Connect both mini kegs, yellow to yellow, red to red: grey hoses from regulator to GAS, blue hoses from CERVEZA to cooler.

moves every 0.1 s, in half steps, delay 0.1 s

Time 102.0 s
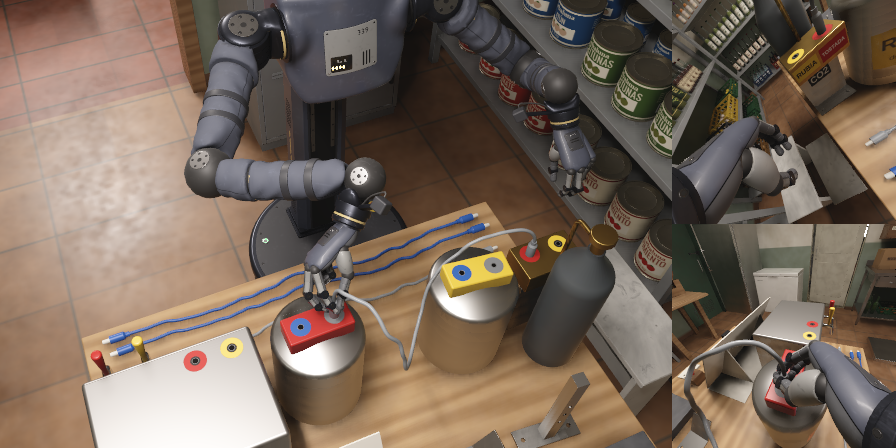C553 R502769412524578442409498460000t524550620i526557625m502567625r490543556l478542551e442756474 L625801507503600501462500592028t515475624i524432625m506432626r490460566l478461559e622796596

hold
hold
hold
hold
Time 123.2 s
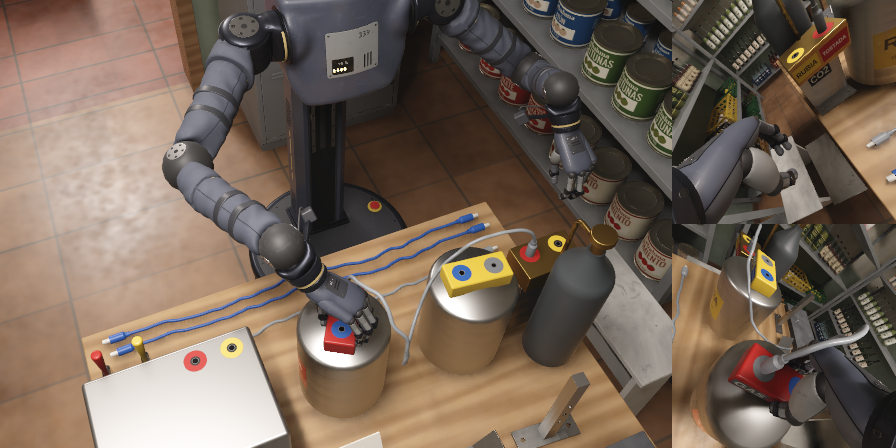C553 R505780409498599490597500477049t512515624i521578626m504580626r487582622l472582609e432750476 L626801506502600501462500592028t515475624i524432625m506432626r490460566l478461559e622796596

R489480500497524501500
R483480499497532501500
R475480497498538499500
R469480497498542499500r500493499l499495501 L497496503
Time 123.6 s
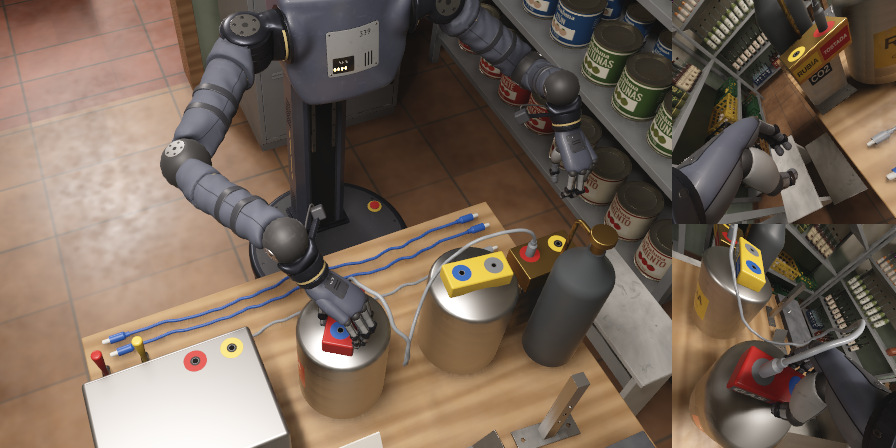C553 R504780408496599490593500462049t509515624i523577626m506581626r488584622l474585609e431750476 L626801507502600501462500592028t515475624i524432625m506432626r490460566l478461559e622796596

R466480498500546500500
R466482502500546500500e475482506 L494494504
R468482508499544502500
R473482512499542502500 L499496508
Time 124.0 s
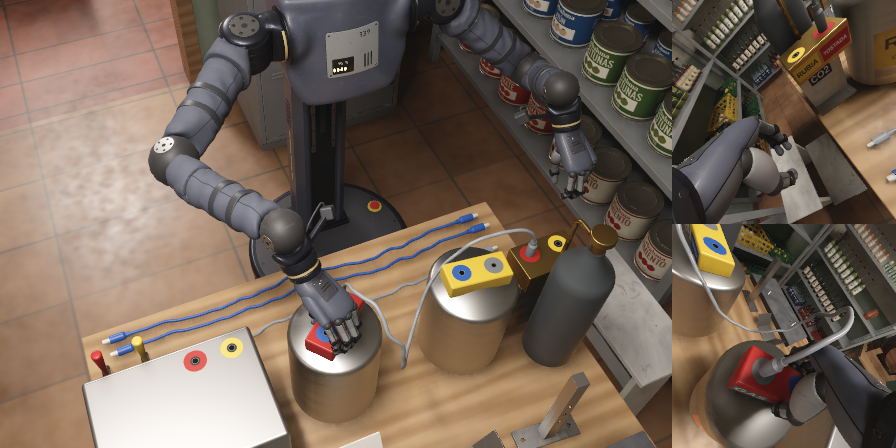C553 R499780406494599492578500437049t509515624i522578626m505581626r488584622l474585609e425749478 L626801506502600501462499592028t515475624i524432625m506432626r490460566l478461559e622796596

R476482515500542500500 L499496508
R478480519500540500500
R480482520500538500500
R485484519500536500500
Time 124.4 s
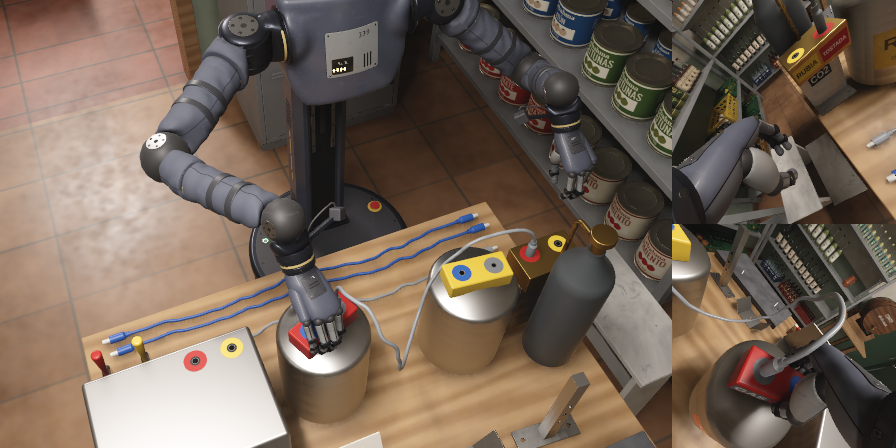C553 R493780407491599494557500418049t509515624i522578626m505581626r488584622l473585609e422748479 L626801506502600501462500592028t515475624i524432625m506432626r490460566l478461559e622796596

R489486519500532500500
R494490519500524500500
R498494519502516501500
R501498518502510501500
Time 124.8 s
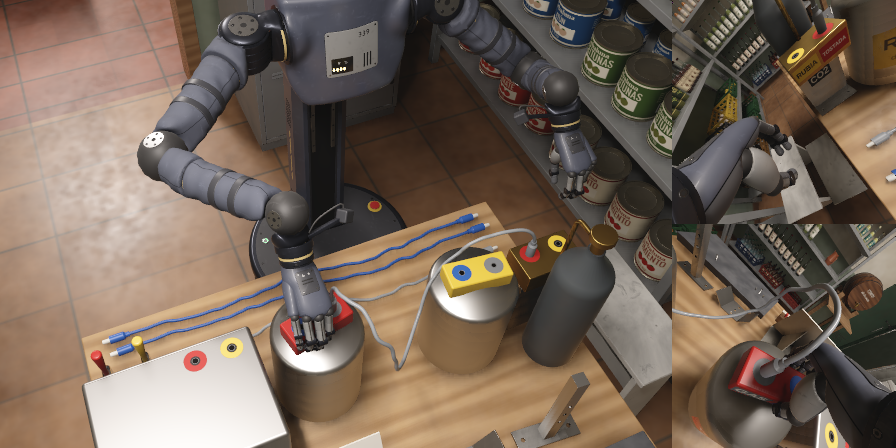C553 R491781408491599495542499409049t507515624i522578626m505581626r488585622l473586609e420748480 L625801506502600501462500592028t515475624i524432625m506432626r490460566l478461559e622796596

R502500516
hold
R504500515504504502500
hold
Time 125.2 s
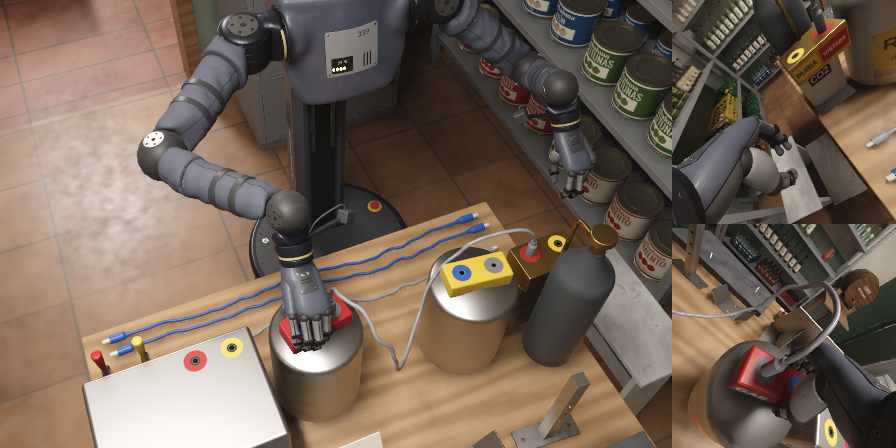C553 R490781408490599494539499408049t508516624i522578626m505581626r488585622l473586609e420748480 L625801506502600501462500592028t515475624i524432625m506432626r490460566l478461559e622796596

hold
R504494515503510499500
R503488512503516499500
R500488509502522501500
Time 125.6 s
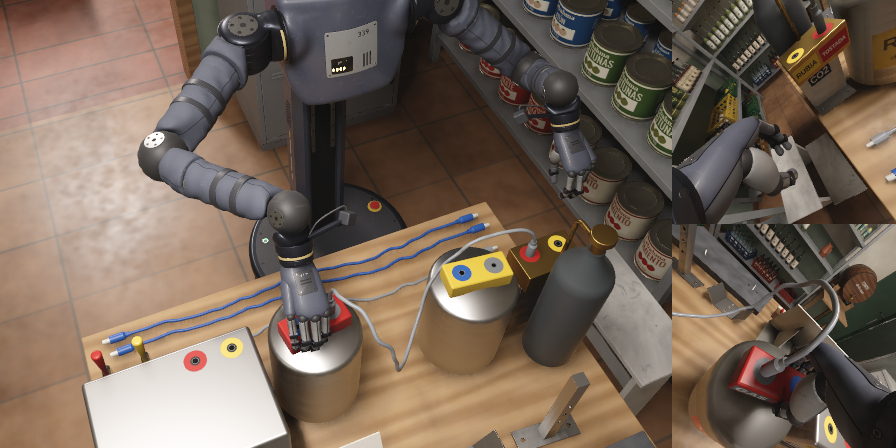C553 R490781408490599495535499406049t508516624i522578626m505581626r488585622l473586609e421748480 L625801506502600501462500592028t515475624i524432625m506432626r490460566l478461559e622796596

R499488508502524501500
R497494507502518501500t513551479r499493499l499494501e505490498
R495498506
R496500505503508499500
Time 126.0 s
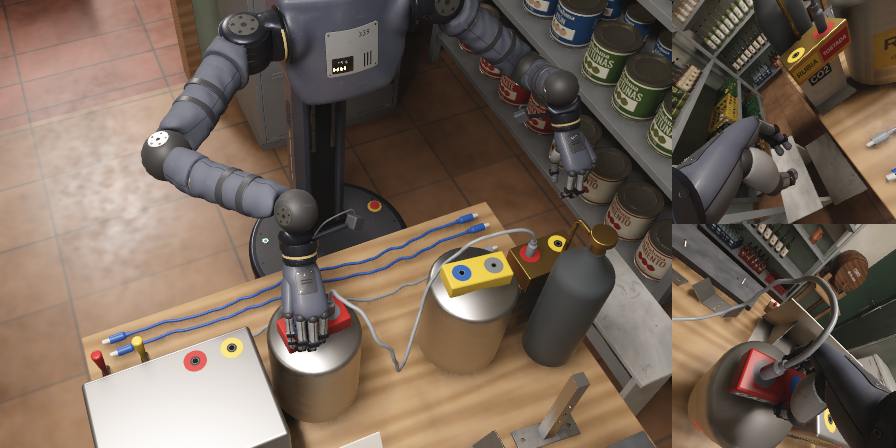C553 R490781408489599496526499403049t506515624i523577626m506581626r489585621l474587608e422747479 L626801506502600501462500592028t515475624i524432625m506432626r490460566l478461559e622796596

hold
Rt515551479l497493502
hold
Rt511540489i498478495m499485497r499494500l498495501
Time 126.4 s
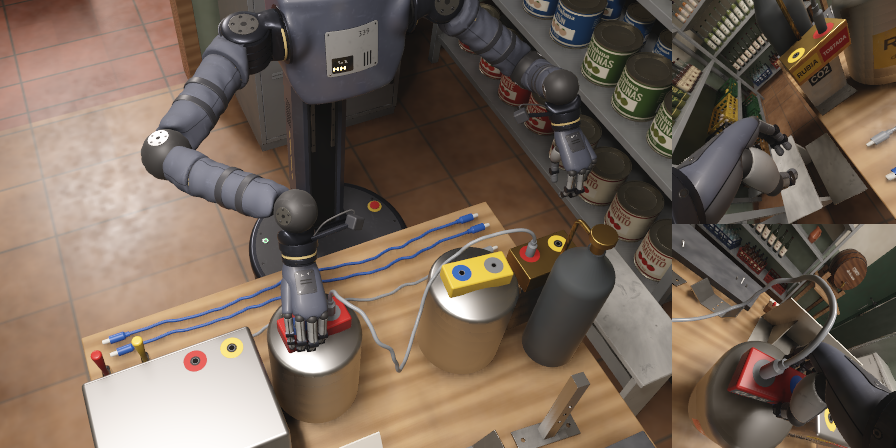C553 R489781408490599496525499403049t507515624i523577626m506581626r488585621l474587609e422747479 L626801507502600501462500592028t515475624i524432625m506432626r490460566l478461559e622796596

R499500502t503515498i499492499m499495499r500498500l500499500
R500500500t499499500i500501500m500501500r500501500l501501499
R500500500t499498499i500502500m500502500r500503500l500502500
Rt500498499i500503500m500503500r500504500l500504500
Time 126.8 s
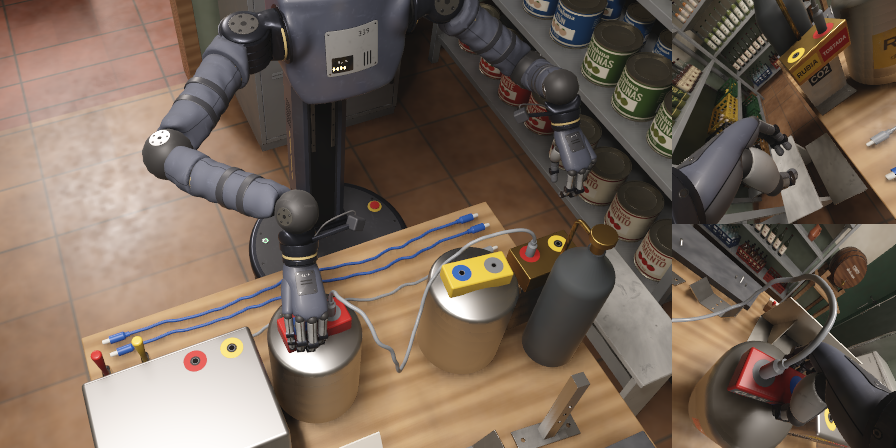C553 R490781407490599497524500403053t506513624i522579626m505582626r488586621l474588608e423747479 L626801507502600501462500592028t515475624i524432625m506432626r490460566l478461559e622796596

Rt500497499i500504500m500504500r500505500l500502500
Rt504488500i500511500m500511500r500511500l500506498
Rt506488501i499513500m499513500r500513500l499508497
R500494500t507492501i499507500m499507499r499508500l499504499
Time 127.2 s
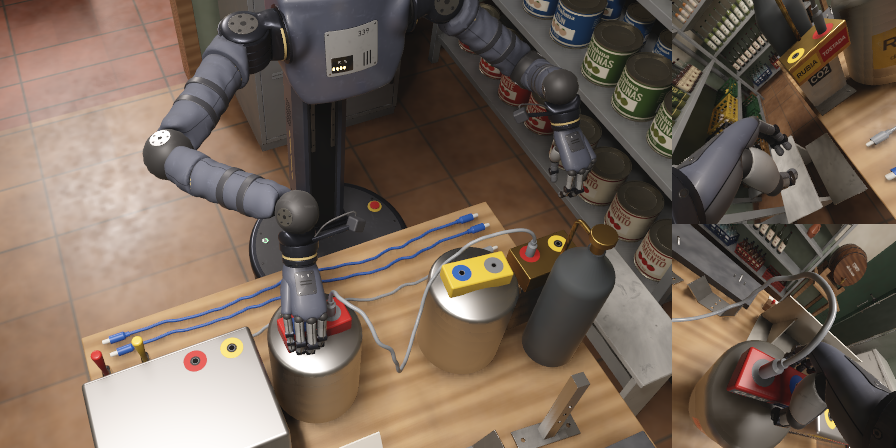C553 R489781407490599498522500403069t508505623i522587626m505591626r488595622l474593607e423747479 L625801507502600501462500592028t515475624i524432625m506432626r490460566l478461559e622796596

R497476501t505499501m499499499r499500500l499500500
R491452505500498500500m499496499r500495500l499497502
R473434512500494500500r500494500
R454430519500492500500r500494500l499498501
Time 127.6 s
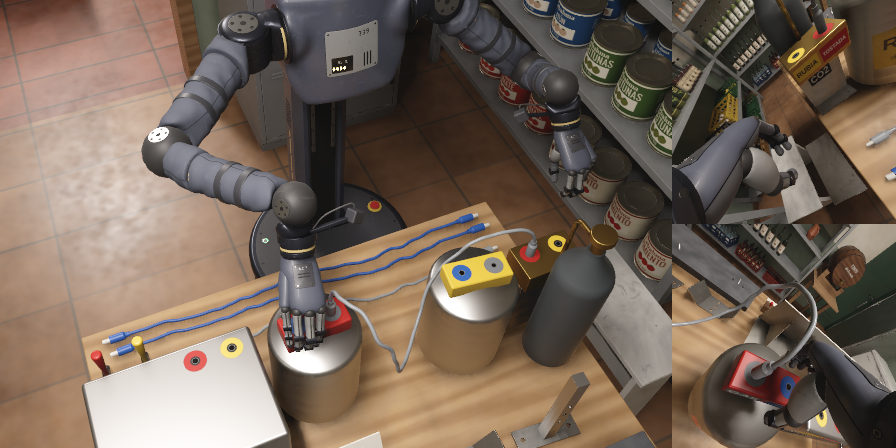C553 R488774408490599498524500403076t514501624i522592626m504593625r488597621l473595607e423745479 L626801507502600501462500592028t515475624i524432625m506432626r490460566l478461559e622796596

R446446522500492500500
R449468521500494500500
R465486515
R483496508
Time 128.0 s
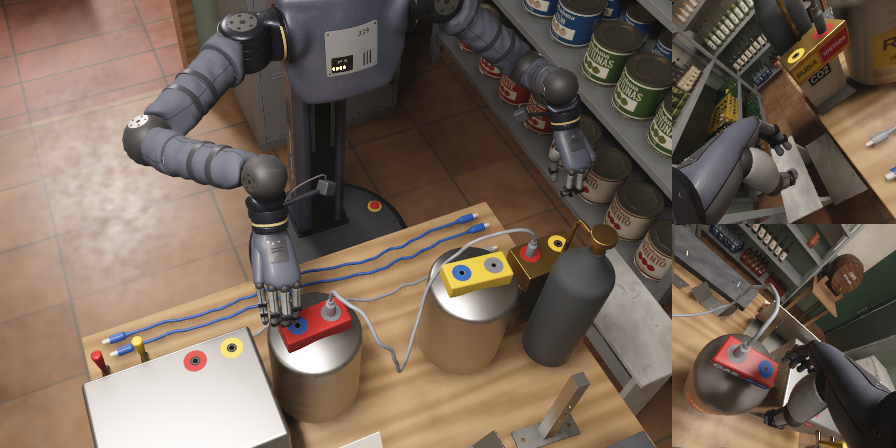C553 R477764413490599497528500404075t515501625i522592626m504592625r488592621l472593608e415742483 L625801507502600501462500592028t515475624i524432625m506432626r490460566l478461559e622796596

R496500505502498501500
hold
R498500499500500500500
hold
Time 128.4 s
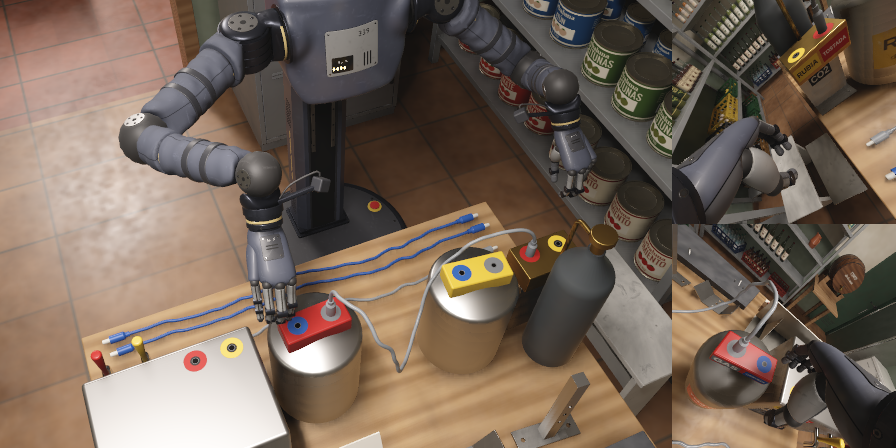C553 R476763413490599497529500404075t515501625i522592626m504592625r488592621l472593608e413742484 L626801507502600501462500592028t515475624i524432625m506432626r490460566l478461559e622796596

hold
Rt500499500i500502500r500498500
Rt500495500i501507500m501504501r500483497l501492502
Rt501490499i502511499m502509500r501457479l504468500
Rt501488498i502511498m502512500r502454459l507448479
